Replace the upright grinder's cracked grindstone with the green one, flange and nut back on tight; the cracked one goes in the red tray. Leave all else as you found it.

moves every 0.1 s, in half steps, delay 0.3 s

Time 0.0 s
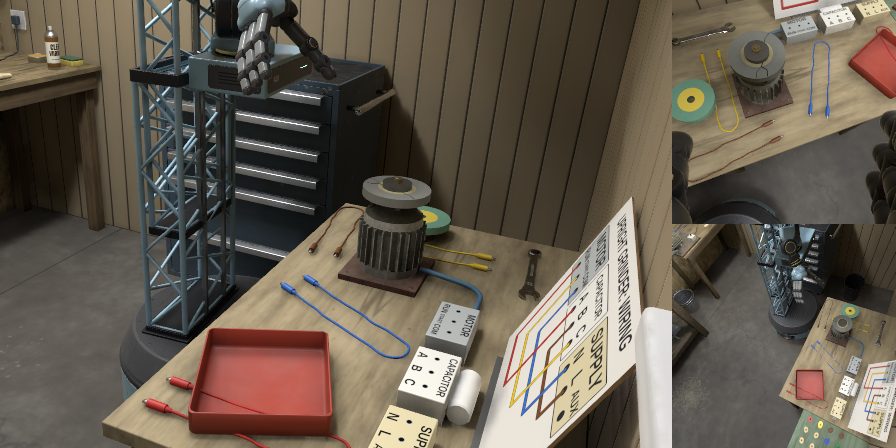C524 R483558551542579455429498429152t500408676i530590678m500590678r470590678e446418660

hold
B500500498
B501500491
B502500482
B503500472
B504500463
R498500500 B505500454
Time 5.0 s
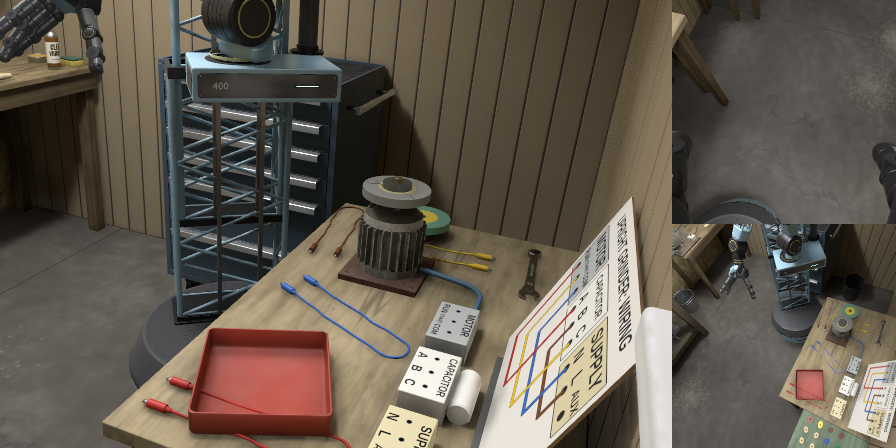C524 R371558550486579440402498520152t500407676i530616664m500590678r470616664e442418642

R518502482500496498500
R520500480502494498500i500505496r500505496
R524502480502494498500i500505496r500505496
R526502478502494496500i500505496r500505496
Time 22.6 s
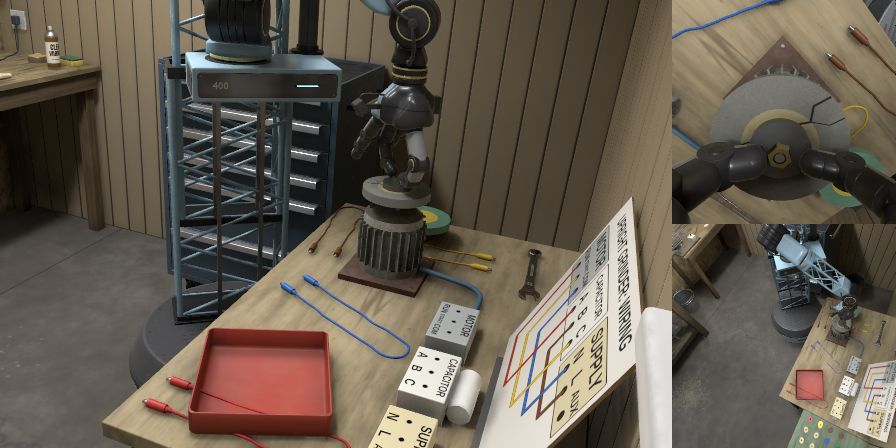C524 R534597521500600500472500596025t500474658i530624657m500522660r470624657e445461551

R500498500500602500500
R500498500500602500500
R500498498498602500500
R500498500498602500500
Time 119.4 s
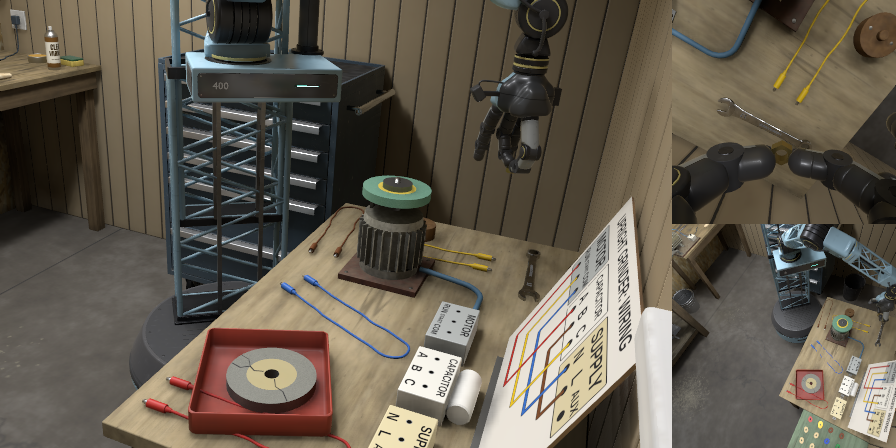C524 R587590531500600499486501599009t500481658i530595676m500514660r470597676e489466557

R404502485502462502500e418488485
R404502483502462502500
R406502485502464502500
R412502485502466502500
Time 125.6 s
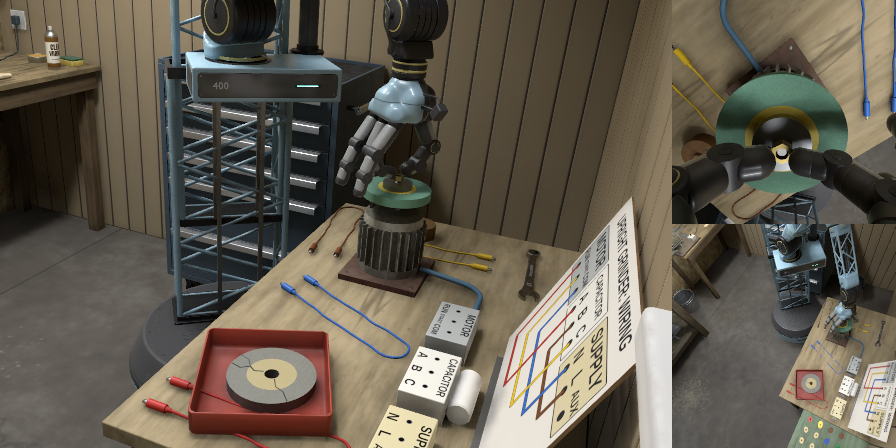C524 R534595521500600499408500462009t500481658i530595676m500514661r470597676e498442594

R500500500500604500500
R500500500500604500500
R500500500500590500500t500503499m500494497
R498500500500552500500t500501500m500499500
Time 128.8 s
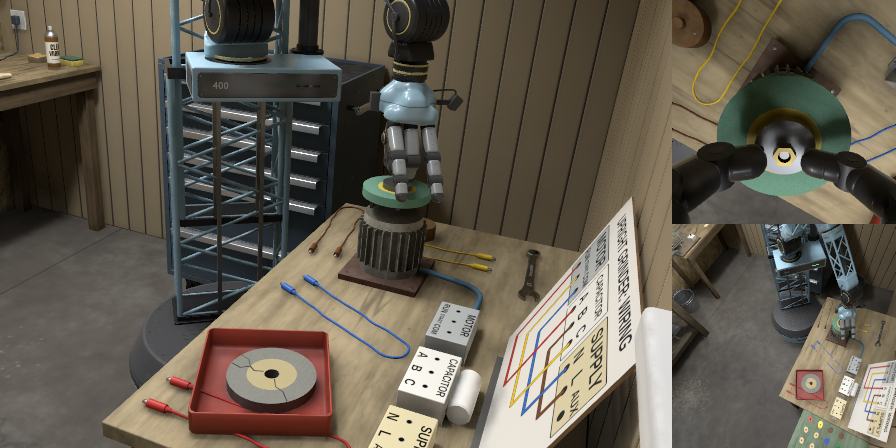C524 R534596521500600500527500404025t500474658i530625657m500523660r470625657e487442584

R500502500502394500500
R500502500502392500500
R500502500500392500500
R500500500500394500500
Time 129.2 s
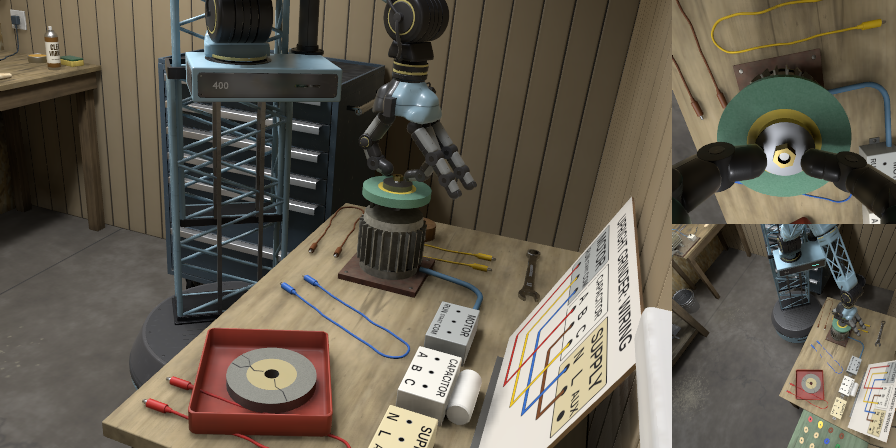C524 R535595521500600499586499449025t500474658i530625657m500523660r470625657e479442579

R500500502500394500500
R500502500500394500500
R500502500500394500500e456518464
R500500500500396502500
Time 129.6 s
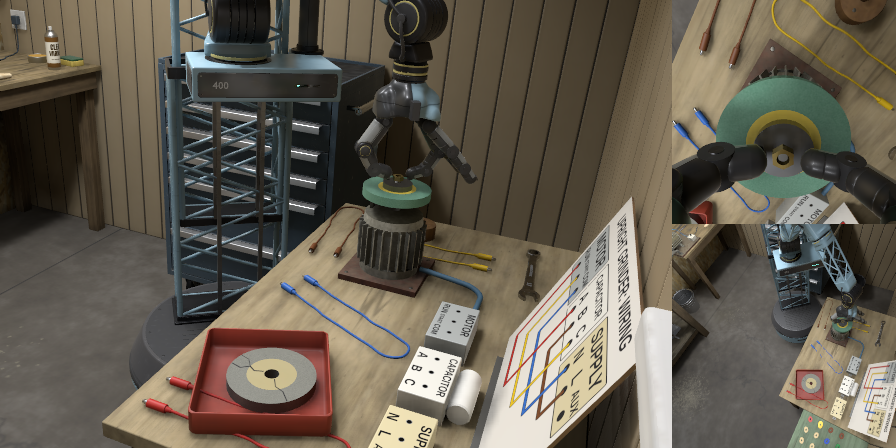C524 R535596521500600500598500522025t500474658i530625657m500523660r470625657e472444573

R498500500500398502500
R500502500502398500500
R498502502502398500500
R498502500500398500500
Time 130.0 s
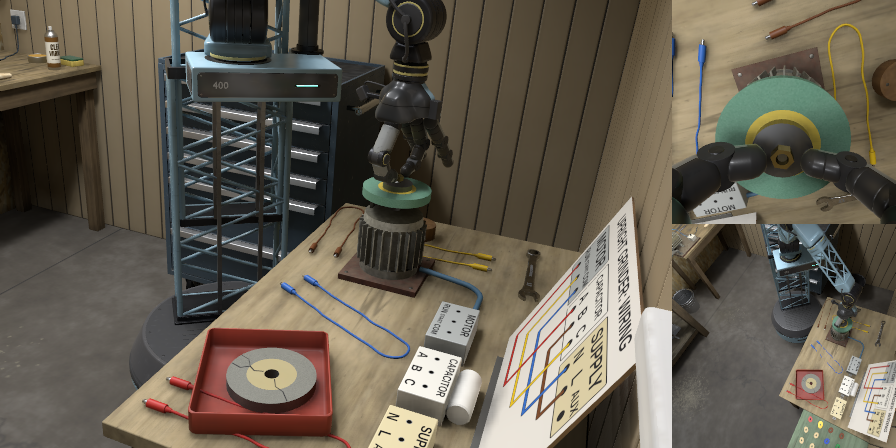C524 R534596521500600499557501582025t500474658i530625657m500523660r470625657e463447566

R500500502500398500500
R500500500500398500500
R498502498500398500500t500501500
R498502498500426500500t500504500m500496500
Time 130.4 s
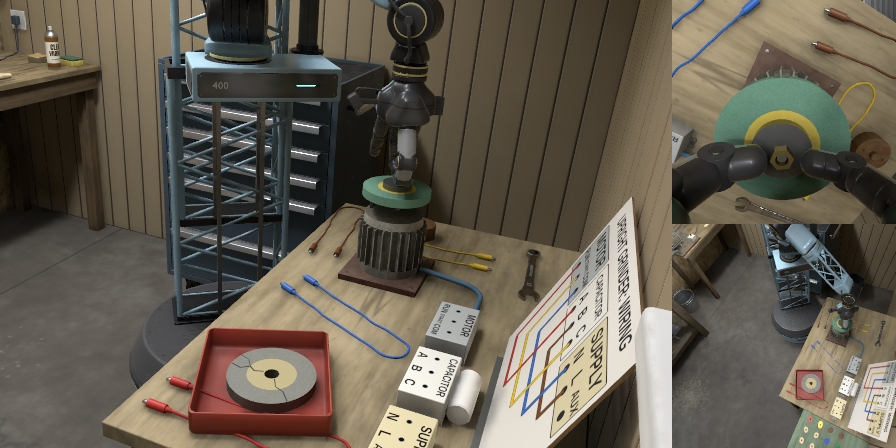C524 R534596521500600499488501599025t500474658i530625657m500523660r470625657e455452560

R500502502500466500500t500505500m500495500
R502500502
Rt500504500m500495500
Rt500498500m500495500
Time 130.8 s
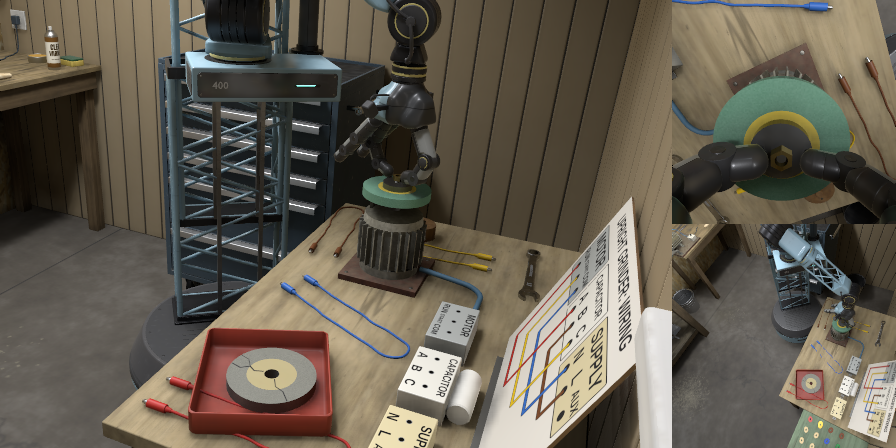C524 R534596521500600499434501575022t500476658i530625657m500522660r470625657e448457554

R500500500500502500500t500499500m500499500
Rt500500498i500498501m500498498r500497503
R500500500500504500500t500504498i500495505m500496497r500493506
R500500500500532500500t500505497i500492506m500494496r500493506
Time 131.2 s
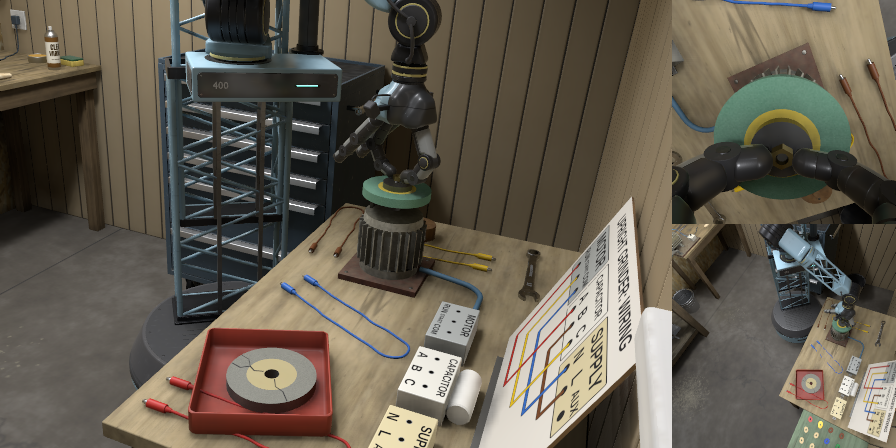C524 R534596521500600499433501575014t500478658i530625657m500516660r470625657e448458554

R500500500500568500500t500504498i500492506r500492506
R500498500500594500500t500505499i500492506m500493498r500492506
R500498500500602500500i500492505r500492506
R500498500500604500500i500492505r500492505
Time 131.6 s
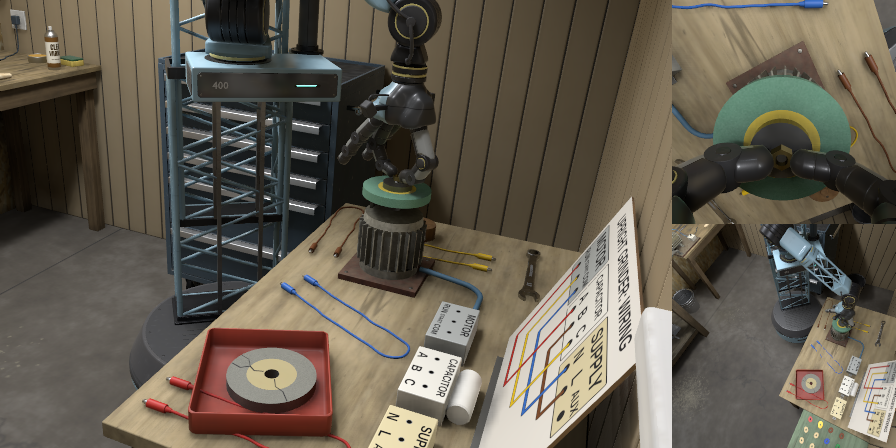C524 R534596521500600499445501583012t500480657i530618662m500515658r470619662e449457554

R500500500500604500500t500505498i500492505m500493497r500492505e534480530
R500500500500604500500i500492505m500492497r500492505
R500500500500604500500i500492505r500492505
R500500500500606500500t500505498i500492504r500492504
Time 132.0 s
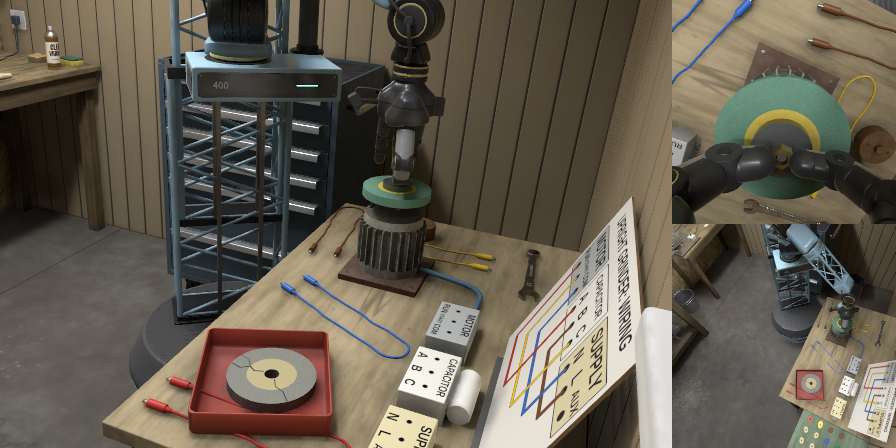C524 R534596521500600500513500599011t500480657i530609668m500515659r470609669e457451561

R498500500500606500500i500492504r500495502
R498500500498606500500
R498502500498606500500i500496502m500492496r500496502
R498502500500608500500
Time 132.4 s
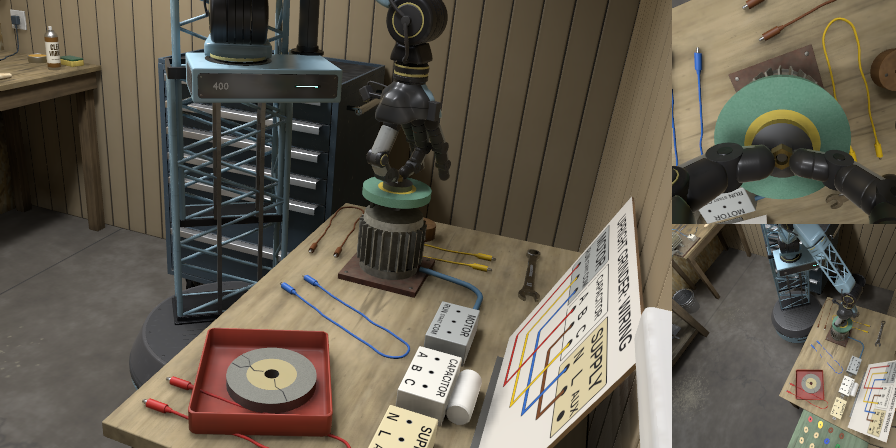C524 R535596521500600500577500564010t500481657i530599674m500514659r470599674e464448567

R498502500500608498500
R498502500500608500500
R498502500500606500500
R498502500500606500500
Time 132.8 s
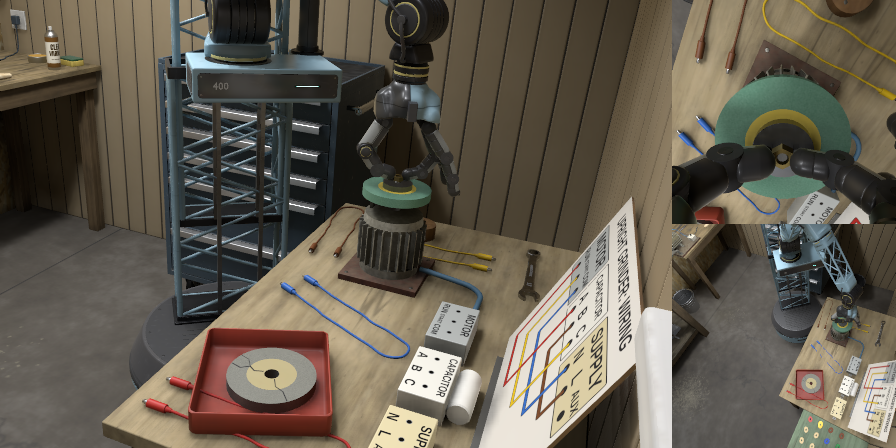C524 R535596521500600500600500494010t500481657i530595676m500515660r470595676e472445573

R498500500498608500500
R498502502500608500500
R498502502500608500500
R498502502500606500500
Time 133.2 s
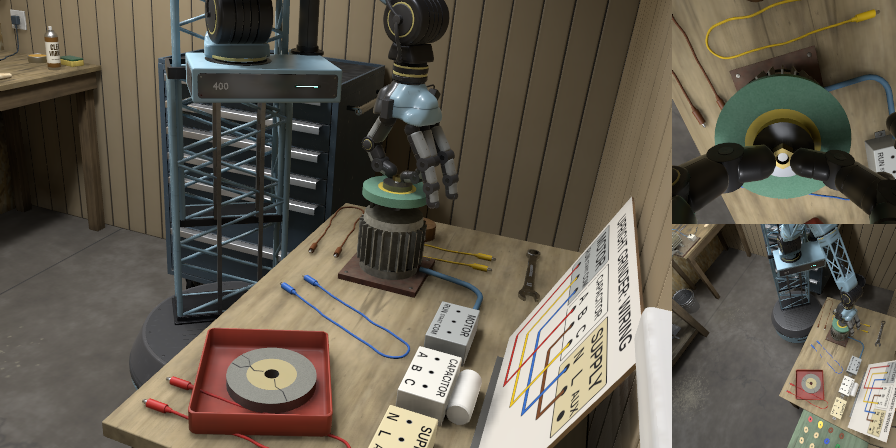C524 R535596521500600500568500427010t500481657i530595676m500515660r470595677e480443579

R498502502500606500500
R498502502500608500500
R498502502500608500500
R498502502498606500500
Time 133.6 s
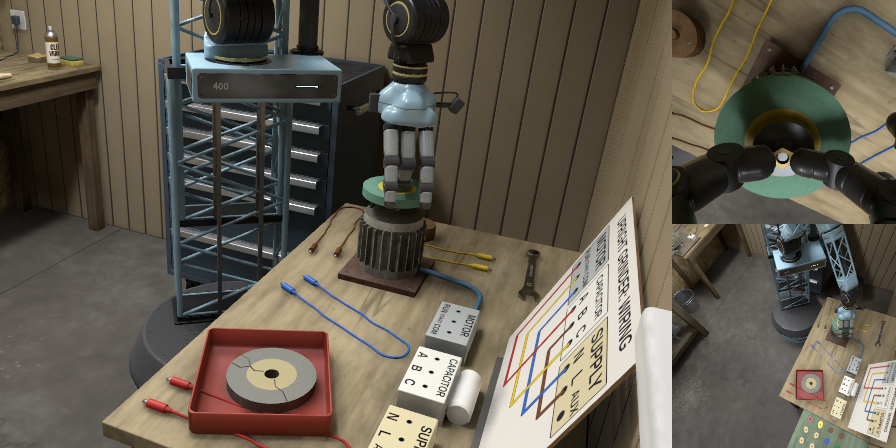C524 R534596521500600500499500400010t500481657i530595676m500515660r470595677e487442584

R498500502498606500500
R498500502500608500500
R498502502500608500500
R498502500500606500500
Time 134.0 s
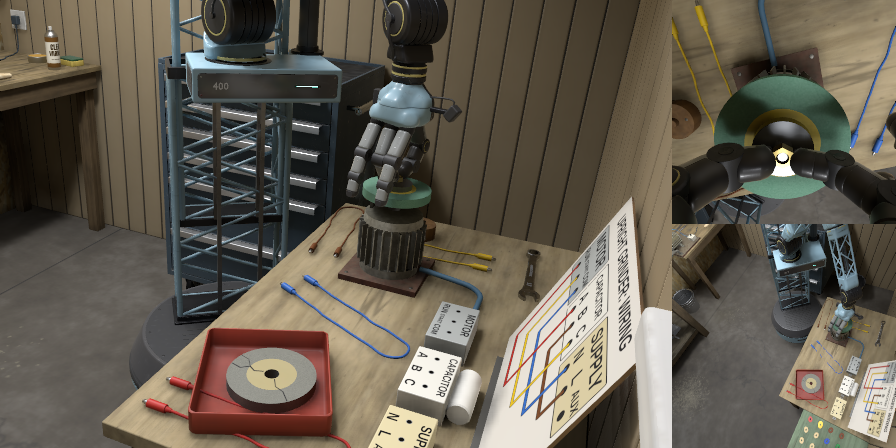C524 R534596521501600500431500428010t500481657i530595676m500515660r470595677e495442590

R498502500500606502500
R500502500500608502500
R500502500500608500500
R500502500498608500500
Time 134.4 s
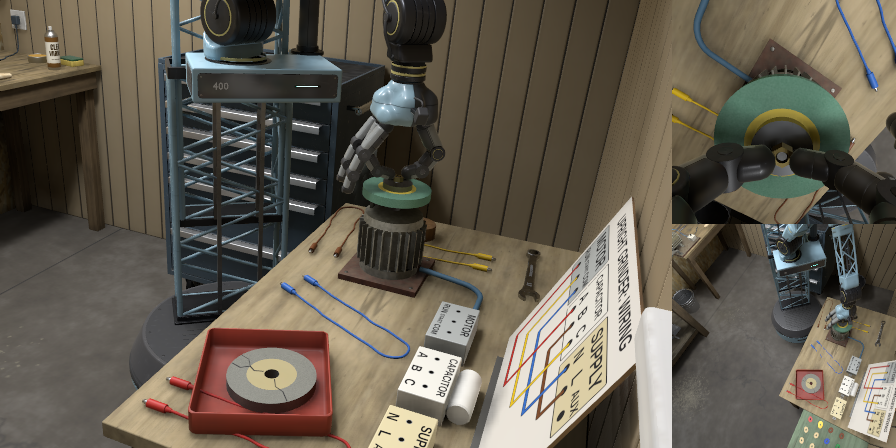C524 R534596521501600500400501496010t500481657i530595676m500514660r470595677e502444596

R500502500500588500500t500503499m500495498
R500502500500548500500t500501500m500499500
R498502500500516500500t500499500m500501500
hold
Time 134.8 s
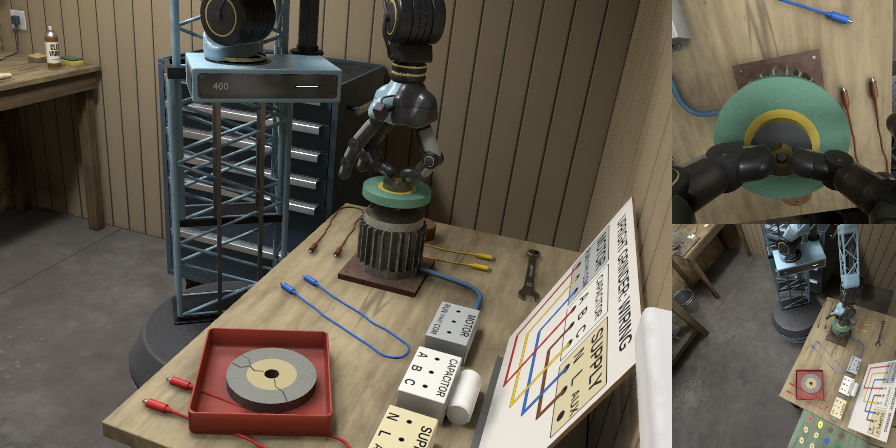C524 R534596521500600500425501566010t500481657i530595676m500514659r470595677e511446602

R498502500500498502500t500498500m500502500
Rt500498500
Rt500494500m500505500
Rt500493501i500515492m500507500r500515492
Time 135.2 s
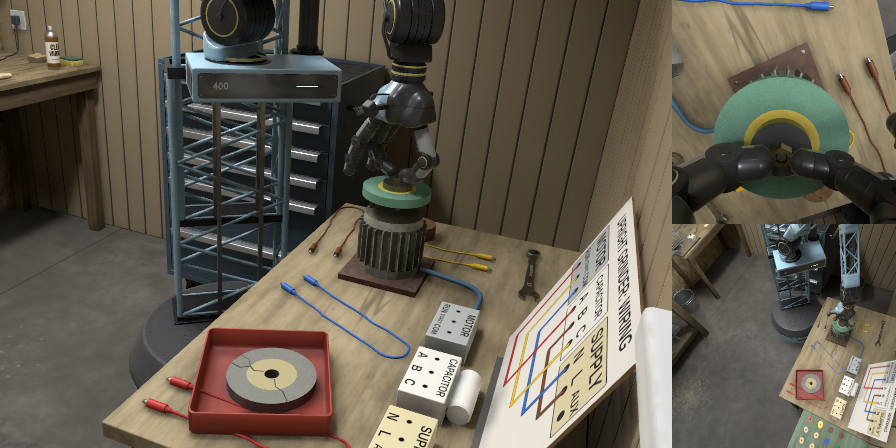C524 R534596521501600500434501575011t500480657i530595676m500515659r470595677e514447603

R500500500i500517491r500520488
R500500500500496500500t500499500i500520488r500521487
R500500500500476500500t500501500i500516489r500516489
R500500500500454500500i500513490r500511491
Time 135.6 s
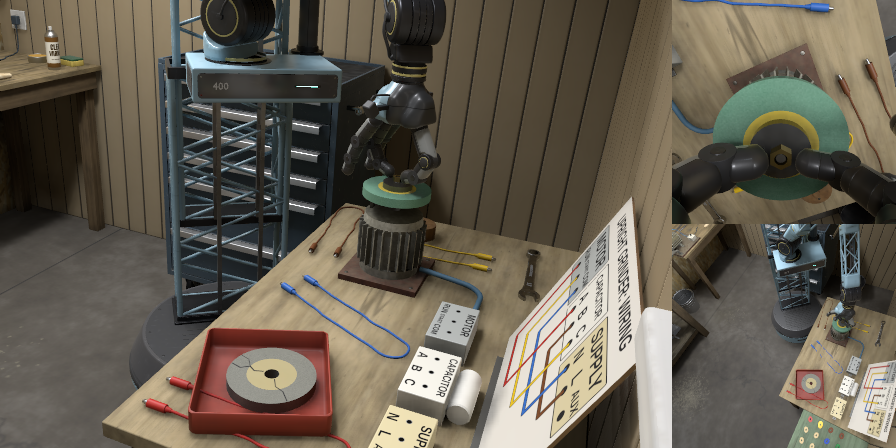C524 R534596521500600500434500575022t500475658i530601673m500520660r470601673e514447603

R500500500500442500500r500507494
R498500498500436500500i500504496
R500500500500422500500i500502498r500505496
R500498498500404500500
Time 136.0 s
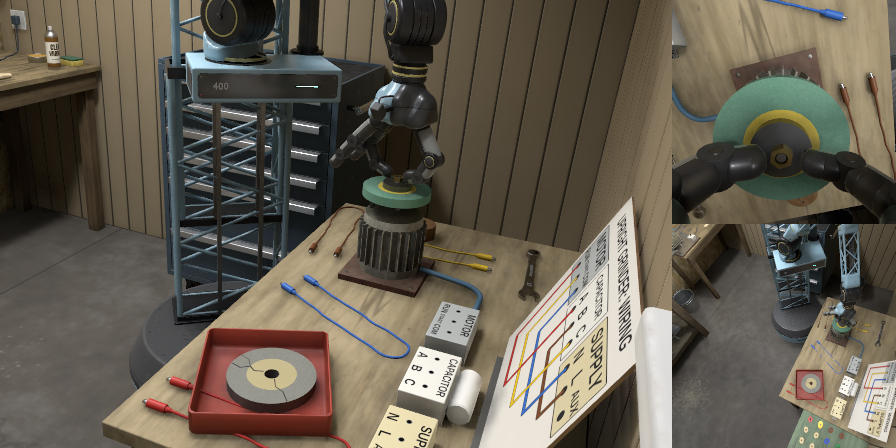C524 R534597521500600500419500559025t500474658i530621660m500523660r470621660e512447602

R500498500502394500500i500501499
R500500498502392500500
R500500498500394500500e454490466
R500500500500394500500
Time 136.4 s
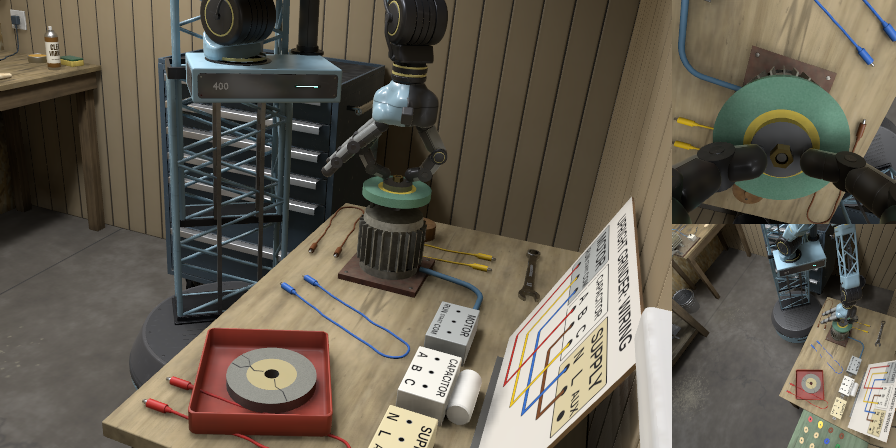C524 R534596521500600499400500504025t500475658i530624657m500523660r470624658e506445598

R500498500500392500500
R500500500502392500500
R500500500502394500500
R500500500502394500500
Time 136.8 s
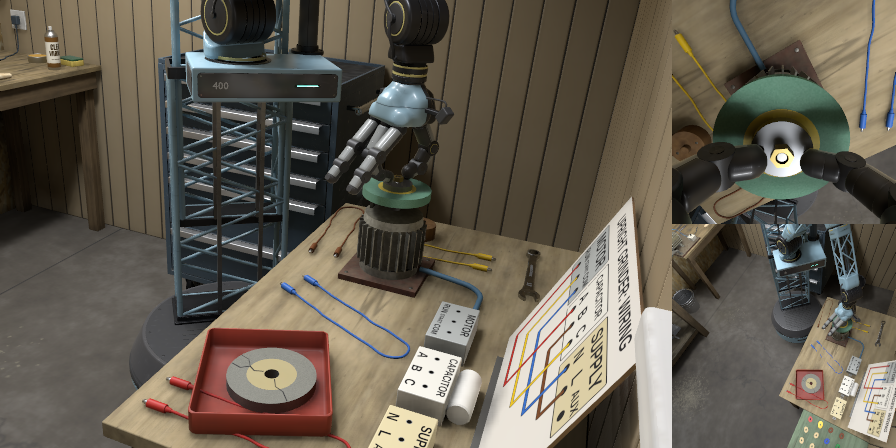C524 R534596521500600499425499434025t500475658i530624657m500523660r470625657e498443592

R500500500502392500500
R500500500500392500500
R500500500500394500500
R500500502502394500500
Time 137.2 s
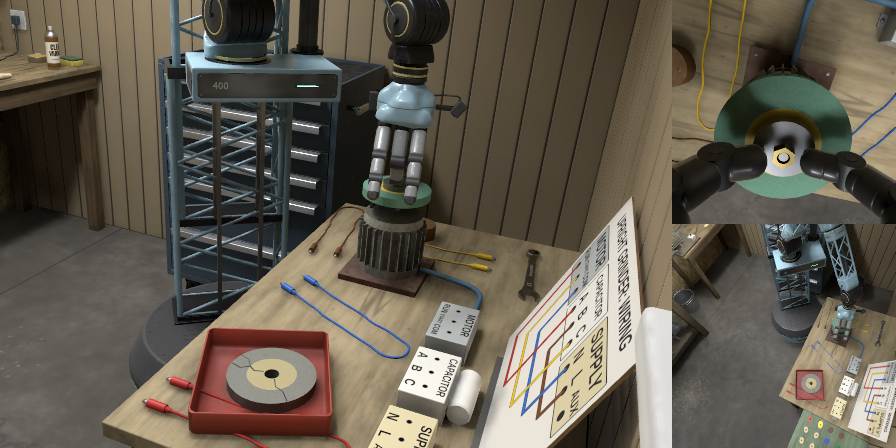C524 R534596521500600499491499400025t500475658i530624657m500523660r470625657e490442586

R500500500502394500500
R500502500502392500500
R500500502500392500500
R500500502500392500500
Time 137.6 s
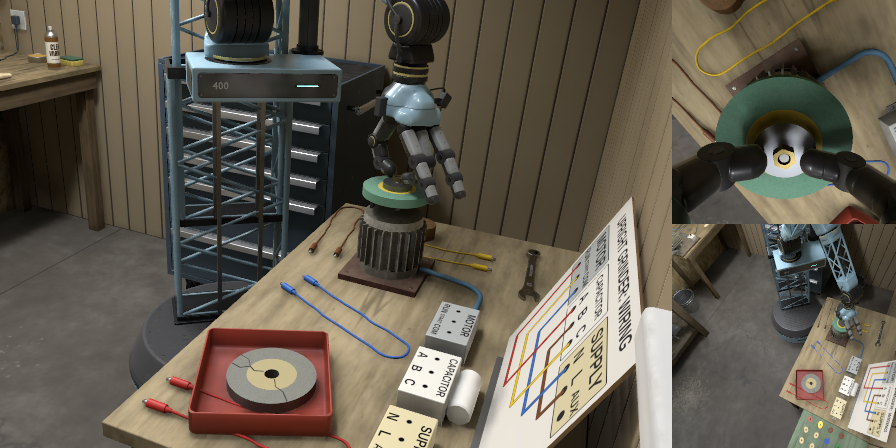C524 R534596521500600500562500422025t500475658i530624657m500523660r470625657e483442581

R500500500500394500500
R500500500502394500500
R500500500502394500500
R500500500502394500500
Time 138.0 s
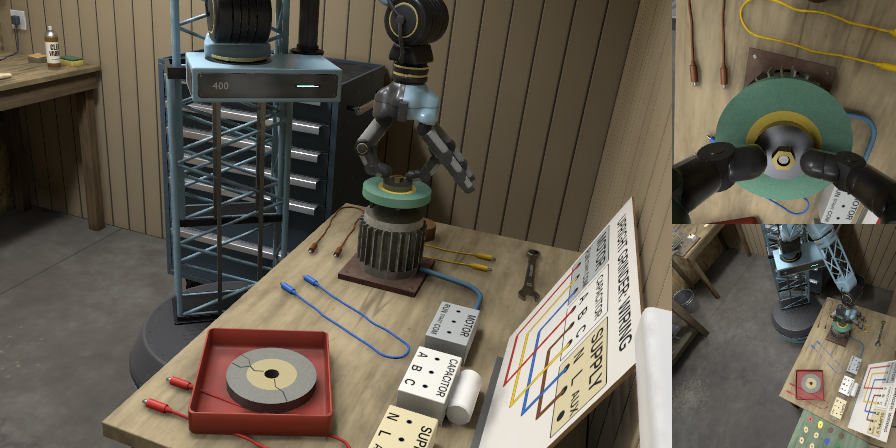C524 R535596521500600499599500487025t500475658i530624657m500523660r470625657e475444575

R498500500500394500500
R500502502500396500500
R500502502500398500500
R500500500500398500500
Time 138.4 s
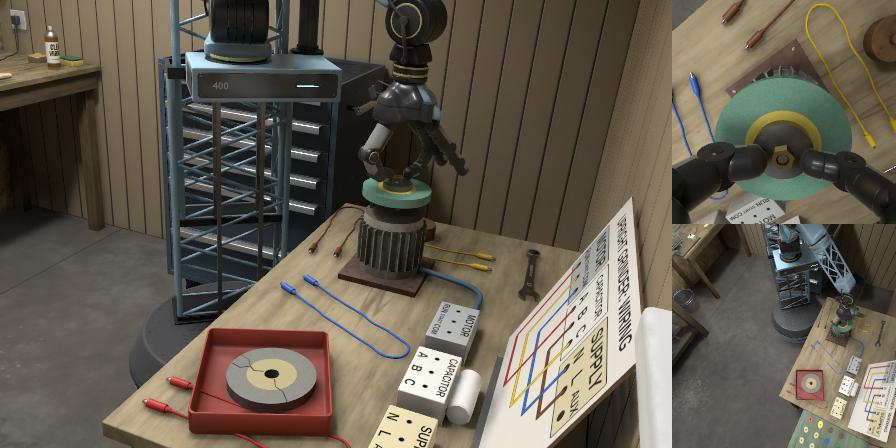C524 R535596521500600500581500558025t500475658i530624657m500523660r470625657e467446569

R498500500500398500500
R498500500500398500500
R500502500500398500500
R500502500500396502500e454534462
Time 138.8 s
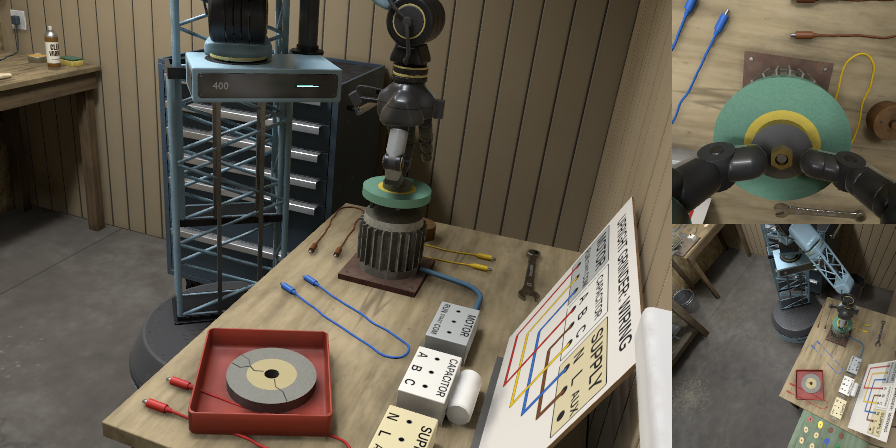C524 R534596521500600499522501598025t500475658i530624657m500523660r470625657e459450563

R500500500500400502500t500501500m500499500
R498500500502430500500t500504500m500496500
Rt500505500
Rm500496500
